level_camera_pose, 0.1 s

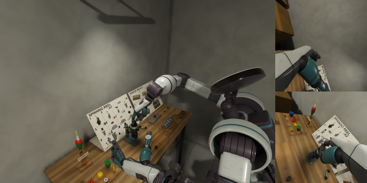R 26 612 852, 17 98 3, -98 17 12, 0, tips 44 96 117, 42 133 151, 7 49 80. L -33 408 436, -14 -12 98, 97 -24 11, 119, tips 21 14 152, 30 -130 154, 6 -130 154. Base. Camera 817, -1 41 91, 100 3 0
R506653463517598503402517512000t500500500i500500500m500500500 L492602359486488598597476511119t500500500i500500500m500500500 B500500500

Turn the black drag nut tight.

R504653466518598503402517512000i500503499m500500501
